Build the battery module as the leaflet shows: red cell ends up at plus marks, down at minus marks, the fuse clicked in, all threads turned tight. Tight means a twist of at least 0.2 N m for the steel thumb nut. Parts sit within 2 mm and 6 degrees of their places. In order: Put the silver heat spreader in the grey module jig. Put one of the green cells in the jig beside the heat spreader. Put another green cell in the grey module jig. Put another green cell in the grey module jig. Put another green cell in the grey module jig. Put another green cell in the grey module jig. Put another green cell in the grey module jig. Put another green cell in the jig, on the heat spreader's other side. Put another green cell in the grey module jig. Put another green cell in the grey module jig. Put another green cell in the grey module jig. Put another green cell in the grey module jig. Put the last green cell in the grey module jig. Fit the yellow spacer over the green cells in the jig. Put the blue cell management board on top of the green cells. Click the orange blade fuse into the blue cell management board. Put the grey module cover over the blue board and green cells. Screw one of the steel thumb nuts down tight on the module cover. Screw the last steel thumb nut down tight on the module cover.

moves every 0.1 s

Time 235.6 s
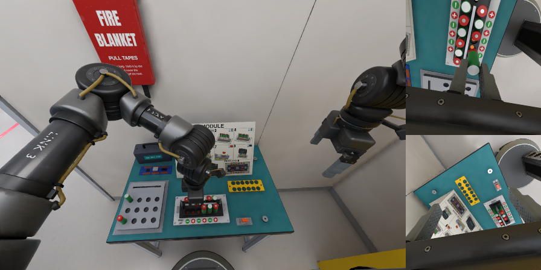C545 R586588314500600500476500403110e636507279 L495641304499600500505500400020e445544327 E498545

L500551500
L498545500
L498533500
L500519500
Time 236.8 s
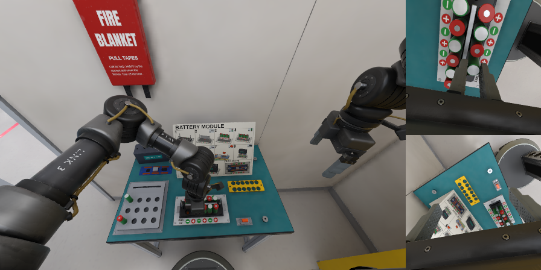C545 R586588314500600500476500403110e636507279 L495661304500600500505500400020e447562326 E498545

L499505500
L500505500
L500505500
L499506500
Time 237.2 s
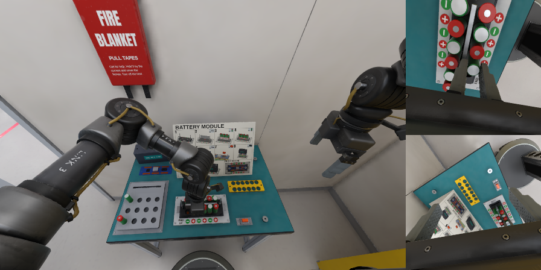C545 R586588314500600500476500403110e636507279 L495663304500600500505500400020e447564326 E498545

L499506500
L499505500e504502499
L499503500e503498500
Le502498500
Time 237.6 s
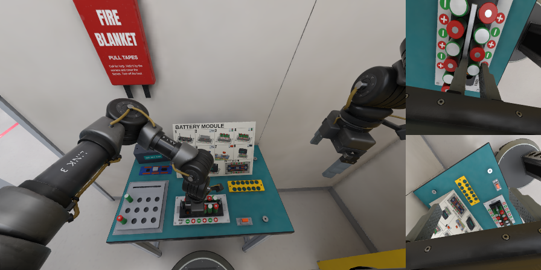C545 R586588314500600500476500403110e636507279 L495665304501600500505500400020e448564326 E498545

hold
hold
L499501500500500501510
L499501500500500501505
hold
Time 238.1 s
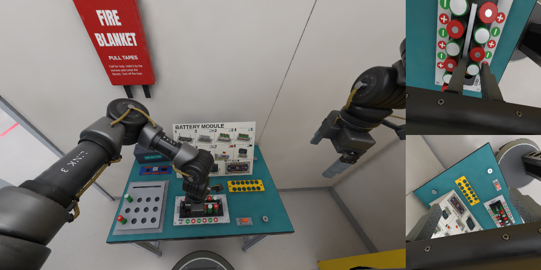C545 R586588314500600500476500403110e636507279 L495665304500600500505500400025e448564326 E498545

hold
L500498500
L500492500
L500483500
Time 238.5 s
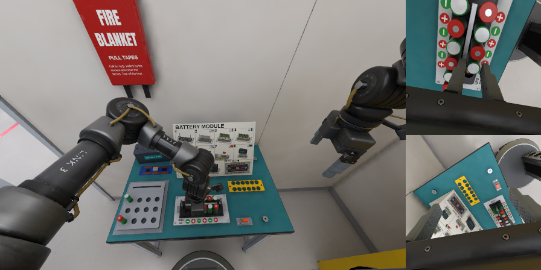C545 R586588314500600500476500403110e636507279 L495663304500600500505500400025e448563326 E498545

L500468499
L496458499500500500507
L480462497
L462476495e464477503
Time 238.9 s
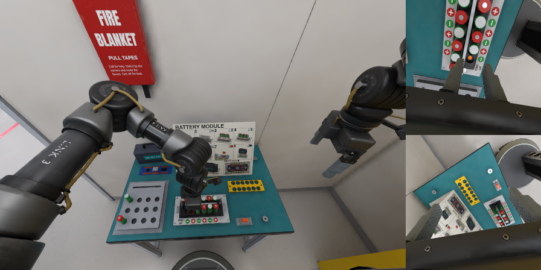C545 R586588314499600500476500403110e636507279 L490649303500600500505500400032e444552327 E498545

L448492494e453489502
L442502494e449500499
L441507493e443505497
L442507493e442506493
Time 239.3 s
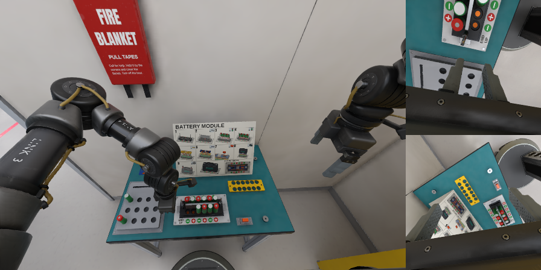C545 R586588314500600500476500403110e636508279 L468649301500600500505500400032e425551327 E498545

L442507493e440507489
L441509492e437509484
L441507493e434506478
L441508493e433506471
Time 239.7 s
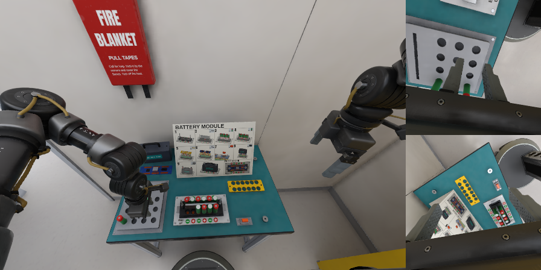C545 R586588314499600500476500403110e636507279 L445652298500600500505500400032e399553320 E498545

L441508492
L442507492
L444507493e434510448
L449508494e440512446
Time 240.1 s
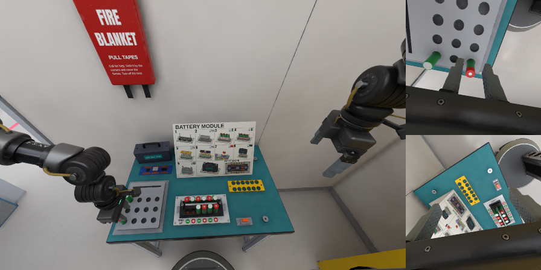C545 R586587314499600500476500403110e636507279 L422655295500600500505500400032e372556303 E498545

L463511495
L479512498
L493509500
hold
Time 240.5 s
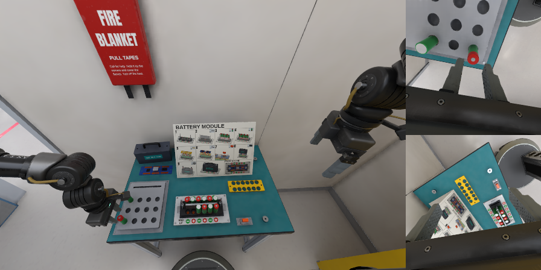C545 R586588314500600500476500403110e636507279 L414659294500600500505500400032e361560292 E498545

hold
hold
hold
hold
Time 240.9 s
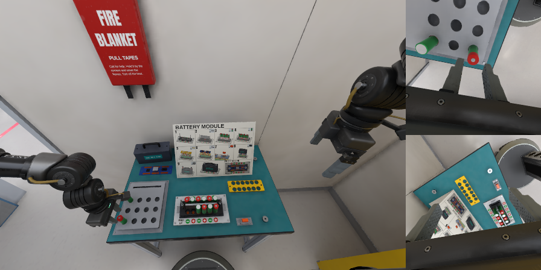C545 R586588314500600500476500403110e636507279 L414659294500600500505500400032e361561292 E498545

L500508500
L500516500
L500521500
L499520500
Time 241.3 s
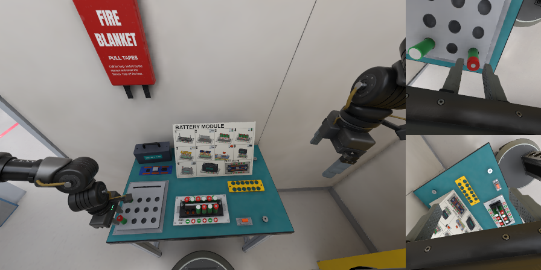C545 R586588314500600500476500403110e636507279 L414665294500600500505500400032e361564291 E498545

L499513499
hold
hold
hold
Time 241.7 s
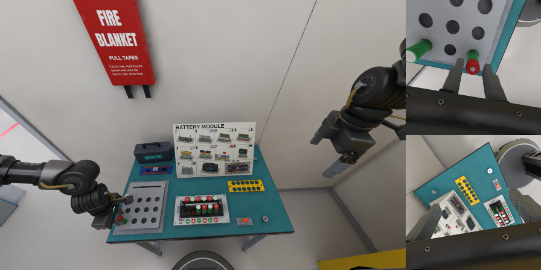C545 R586588314500600500476500403110e636507279 L414668294500600500505500400032e362567291 E498545

L500499500500499500478
L500500500
hold
hold
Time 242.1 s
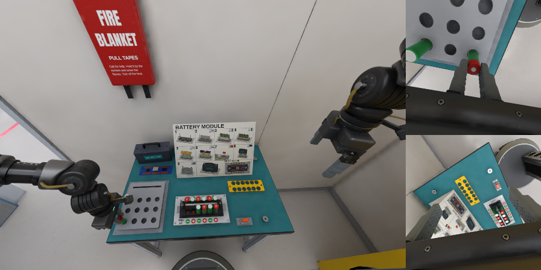C545 R586588314500600500476500403110e636507279 L414668294500600500506500400020e362567291 E498545

L500500500
hold
L500496500
L500489500
L503478501
L509468501
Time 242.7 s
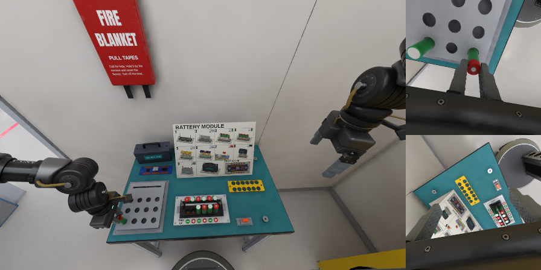C545 R586588314500600500476500403110e636507279 L415664294500600500506500400020e361564291 E498545

L522465502e518476524
L538470505e536478542
L550477507e553482552
Re500500499 L555480507e562483550
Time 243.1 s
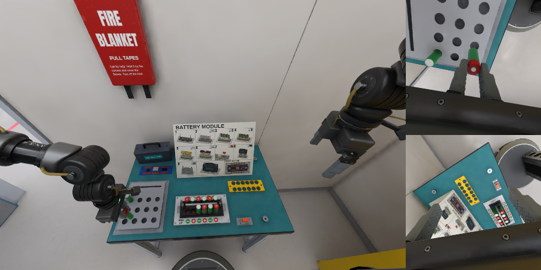C545 R586588314500600500476500403110e636507279 L428652296500600500506500400020e374556305 E498545

L555479507e564482543
L554479506e565479536
L554479506e563478528
L554479507e561479521
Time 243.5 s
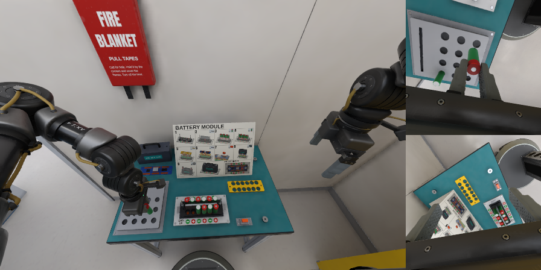C545 R586588314500600500476500403110e636507279 L449644299499600500506500400020e400548320 E498545

L554480506e556479516
L555478507e555477511
L554480507e551480507
L554480507e550481503
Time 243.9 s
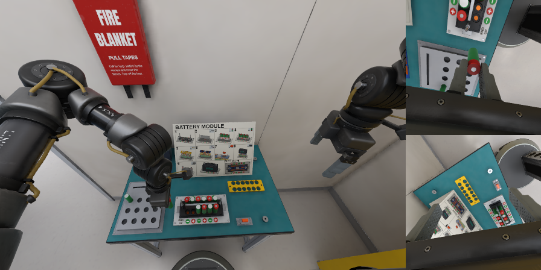C545 R586588314500600500476500403110e636507279 L470635301499600500506500400020e422539325 E498545

L550490506e546491502
L543508505e542508502
L530527504e529525504
L515541503e518536504
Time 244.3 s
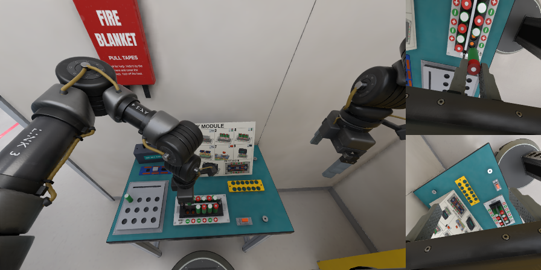C545 R586588314500600500476500403110e636507279 L488637304499600500506500400020e439541327 E498545

L504548501
L499550500
L498543499
L499532499
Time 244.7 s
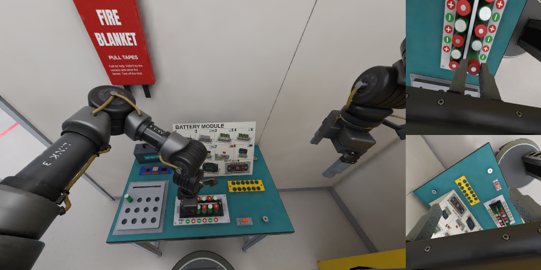C545 R586587314500600500476500403110e636507279 L489656304499600500506500400020e442557327 E498545

L500518500
L500508500
hold
hold
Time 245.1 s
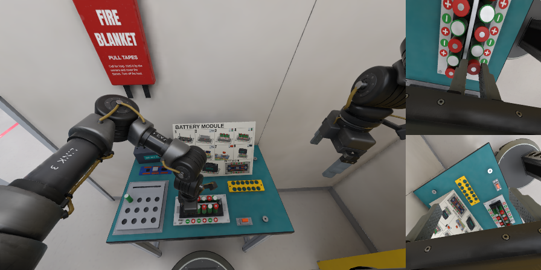C545 R586587314500600500476500403110e636507279 L489661304500600500506500400020e442562327 E498545

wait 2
L500500500
L500502500
L499504500
L499505500
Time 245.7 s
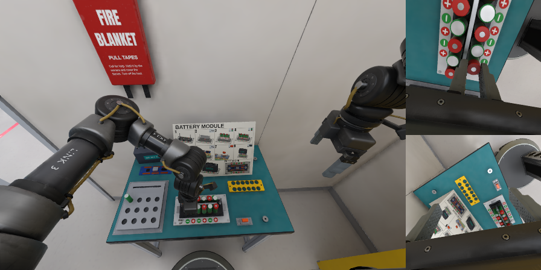C545 R586587314500600500476500403110e636507279 L489661304500600500506500400020e442562327 E498545

L499505500
L500505500
L500506500
L500505500
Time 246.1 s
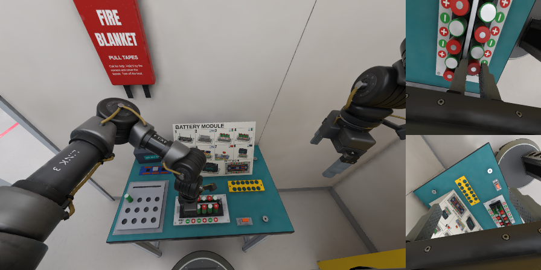C545 R586587314500600500476500403110e636507279 L489663304500600500506500400020e442564327 E498545

L500505500
hold
hold
L499501500501500500510
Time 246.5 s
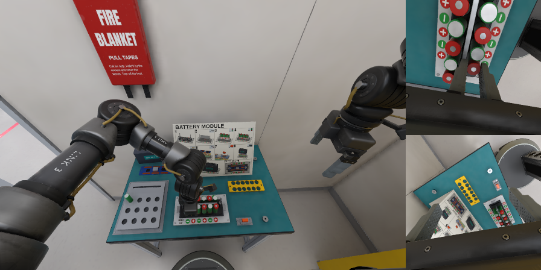C545 R586587314500600500476500403110e636507279 L489664304500600500506500400020e442565327 E498545

L500501500500500500505
hold
hold
L499499500
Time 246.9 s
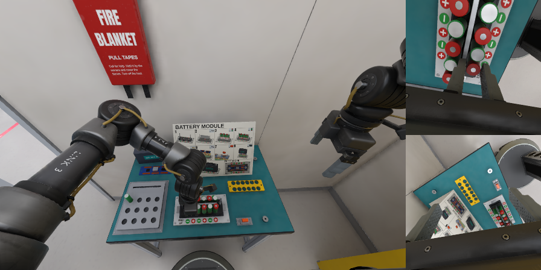C545 R586587314500600500476500403110e636507279 L489665304500600500506500400025e442565327 E498545

L499493500
L500483500
L500469500e500472502
Re500500500 L498458500500500500507e496462502
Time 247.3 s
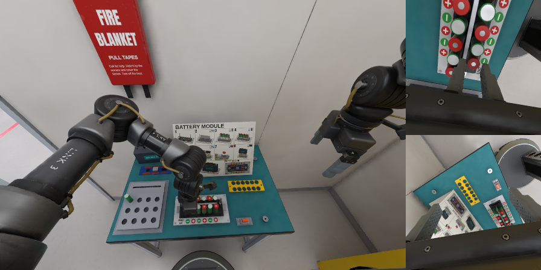C545 R586587314500600500476500403110e636507279 L489659304500600500506500400025e441560327 E498545

L486457502e484461501
L471465504e467468500
L455483508500500500500e453482498
L446499509
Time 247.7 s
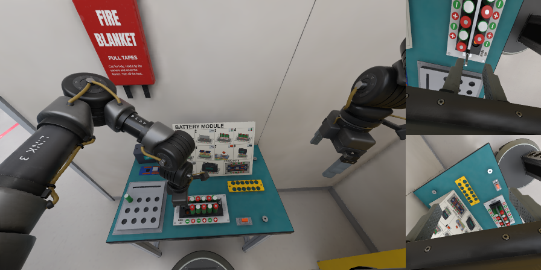C545 R586588314499600500476500403110e635507279 L479645306500600500506500400032e430547327 E498545

L443509510
L443511510
L444510509
L444510509e438505479
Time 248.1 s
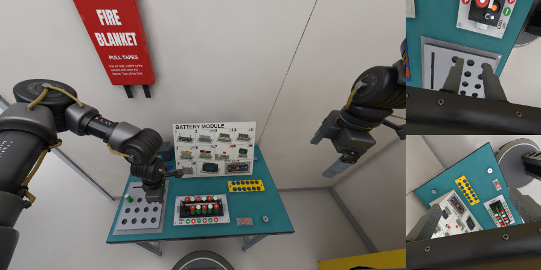C545 R586587314500600500476500403110e636507279 L457649309500600500506500400032e405550322 E498545

L444509510e441503475
L443510510e442502471
L443510510e446503468
L443511510e450505466
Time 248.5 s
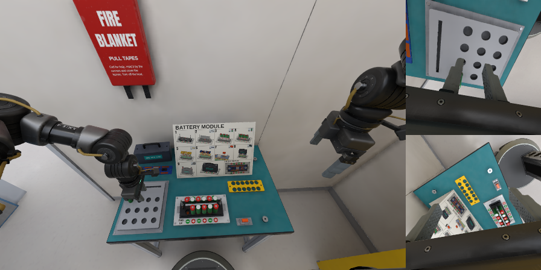C545 R586588314500600500476500403110e636507279 L434653313500600500506500400032e382552311 E498545

L446510509e456505466
L451509509e464502469
L465512506e477506479
L481513503e487512487
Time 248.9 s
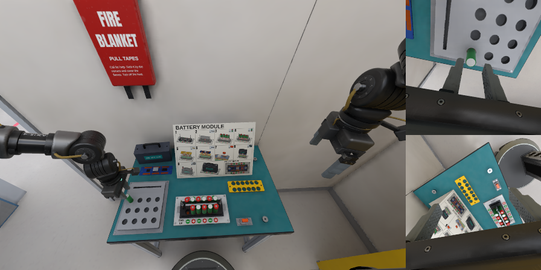C545 R586588314500600500476500403110e636507279 L415658317500600500506500400032e368554299 E498545

L494509501500501500500
hold
hold
L500500500
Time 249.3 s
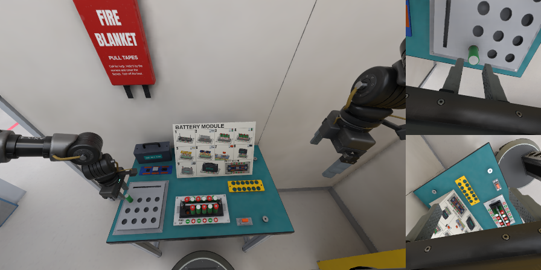C545 R586588314500600500476500403110e636507279 L413659317500600500505500400032e366556298 E498545

hold
L500505500
L500512500
L500518500
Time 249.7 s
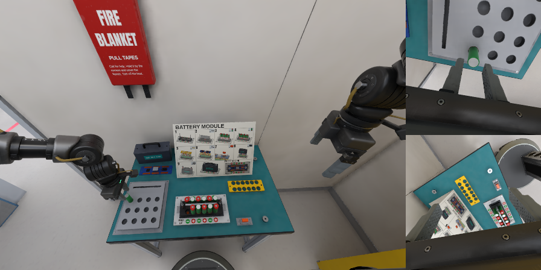C545 R586588314500600500476500403110e636507279 L413662317500600500505500400032e367557298 E498545

L500520500
L500517499
hold
L500502500
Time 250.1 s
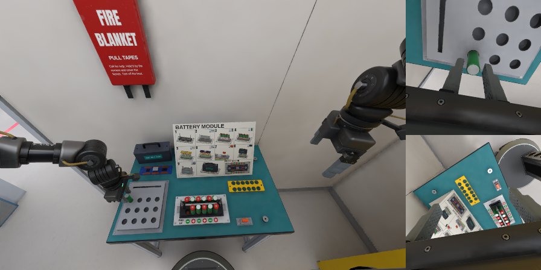C545 R586588314500600500476500403110e636507279 L413668317500600500505500400032e367562299 E498545

hold
L500500500501499500478
hold
L500500500500500500500
hold
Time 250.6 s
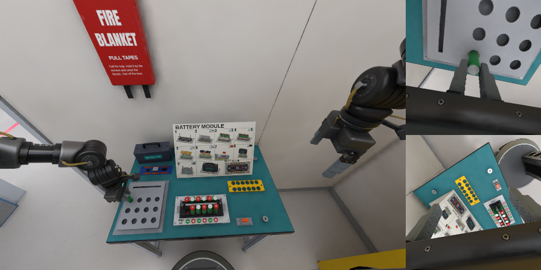C545 R586588314500600500476500403110e636507279 L413668317500600500505500400020e367562298 E498545

hold
hold
L500495500
L500488500
L505479499
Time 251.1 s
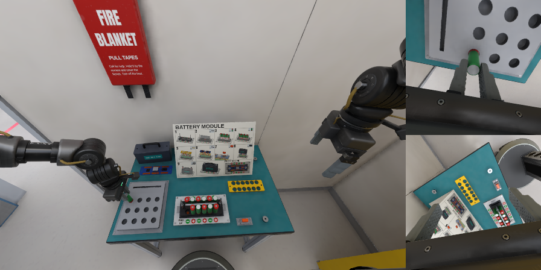C545 R586588314500600500476500403110e636507279 L413665317500600500505500400020e367561298 E498545

L514471497
L527467495e514479516
L539467492e526478524
L547469491e534479529
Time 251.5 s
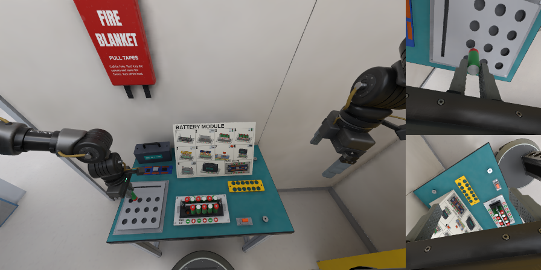C545 R586588314500600500476500403110e636507279 L425652314500600501505501400020e372553303 E498545

L550469491e539478530
L549470491e545477529
L548469490
L549470489
